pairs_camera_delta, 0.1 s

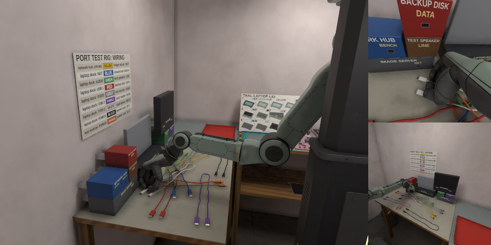R -153 281 998, -19 97 -14, -76 -6 65, 5, tips 22 39 129, 24 74 130, 8 53 89, -13 48 80. Base. Camera 545, 1 -96 -27

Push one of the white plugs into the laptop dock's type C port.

position x=-1 y=+4 z=+0 rotation rx=+0.0 ry=+0.0 rz=+0.1 thumb thumb_x=+0 thumb_y=-1 thumb_z=+0 index index_x=+0 index_y=+0 index_z=+0 middle middle_x=+0 middle_y=+0 middle_z=+1 ring ring_x=+0 ring_y=+0 ring_z=+0 | base forward=+0 left=+0 turn_left=+0.0
